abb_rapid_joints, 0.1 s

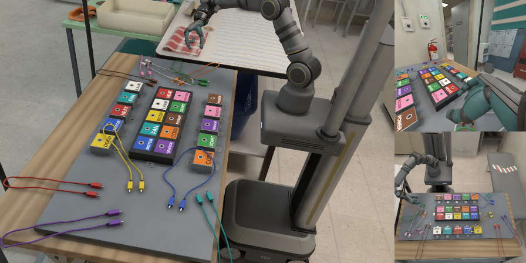R joints 32 36 -1 74 53 91 -57, 489 -84 189, -35 61 -71, 87 50 0, 23, tips 13 14 105, 13 64 105, 5 36 62. Torso joints 524. Base. Camera 342 1168 780, 6 -77 -63, -98 -15 9
MoveAbsJ [31.6,35.7,-1.4,74.3,53.4,91.1,-56.6], vmax, fine, tool0;
g_MoveTo 23.2;
Set_thumb [12.8,14.4,104.6];
Set_index [12.8,64.0,105.3];
Set_middle [5.5,36.4,62.5];
Set_torso [524.1];
Set_base [0.0,0.0,0.0];

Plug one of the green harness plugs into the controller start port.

MoveAbsJ [30.2,38.5,-0.6,68.3,49.1,95.9,-60.0], vmax, fine, tool0;
Set_thumb [12.8,14.6,104.6];
Set_index [12.8,64.2,105.3];
Set_middle [5.5,36.4,61.8];
Set_base [0.0,-0.1,0.0];
